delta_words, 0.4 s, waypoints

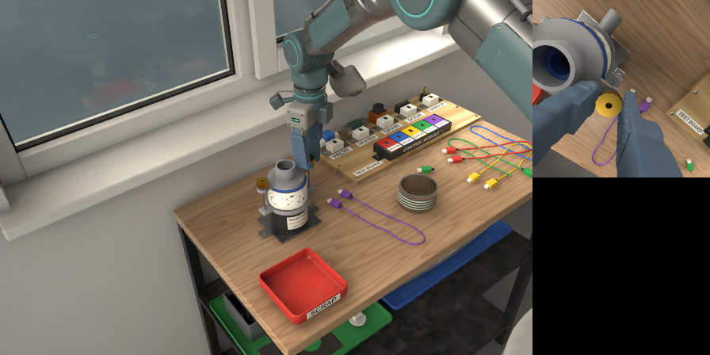R 50 634 884, 0 100 -1, 54 0 84, 25. Camera 783, -5 61 79, 100 8 0

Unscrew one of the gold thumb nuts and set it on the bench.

R left 10 up 1 away 1 ccw 52 tipleft 1 close 25
